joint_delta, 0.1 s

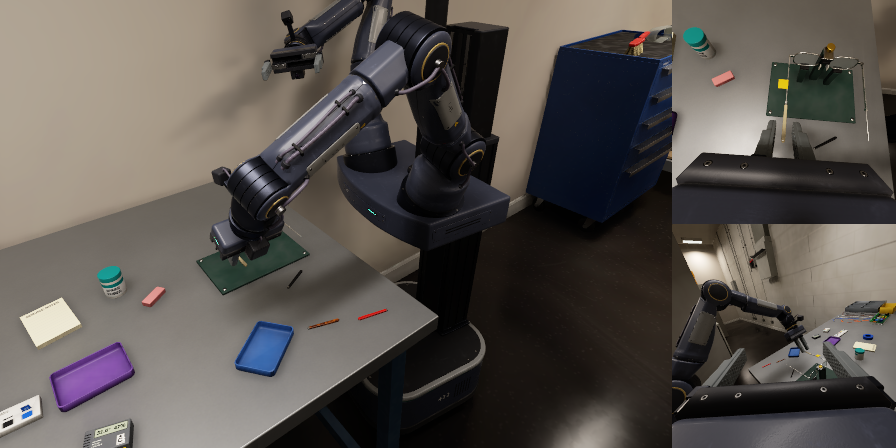R joints -3 -23 -4 139 80 53 69, 318 -75 343, 49 87 -7, 86 -49 -11, 110. L joints 7 38 -9 76 21 65 77, 565 224 104, 9 -54 -84, -99 -17 0, 22. Torso joints 496. Camera 687 869 570, -37 -75 -54, -89 46 -4

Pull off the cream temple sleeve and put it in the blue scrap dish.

L498505501503501491499500
